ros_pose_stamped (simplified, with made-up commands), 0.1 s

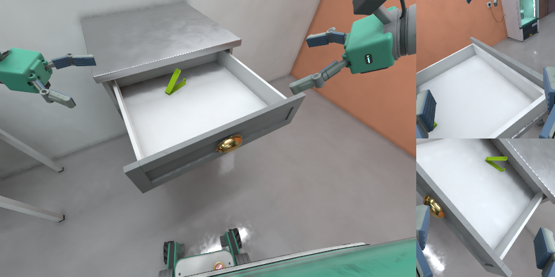R 415 -260 280, 60 52 -61, 77 -56 29, 114. L 483 196 251, -10 -97 -23, -99 12 -9, 116. Base. Camera 115 -14 466, 60 -10 -79, -17 -99 0
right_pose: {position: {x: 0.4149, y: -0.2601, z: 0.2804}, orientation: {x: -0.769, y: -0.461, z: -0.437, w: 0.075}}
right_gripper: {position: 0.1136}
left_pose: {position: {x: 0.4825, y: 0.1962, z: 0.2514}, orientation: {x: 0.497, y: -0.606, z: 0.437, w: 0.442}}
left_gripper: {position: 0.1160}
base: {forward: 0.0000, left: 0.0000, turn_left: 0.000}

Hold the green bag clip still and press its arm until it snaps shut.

right_pose: {position: {x: 0.4421, y: -0.2338, z: 0.2418}, orientation: {x: -0.803, y: -0.431, z: -0.403, w: 0.088}}
right_gripper: {position: 0.0737}
left_pose: {position: {x: 0.4826, y: 0.1967, z: 0.2512}, orientation: {x: 0.497, y: -0.606, z: 0.437, w: 0.442}}
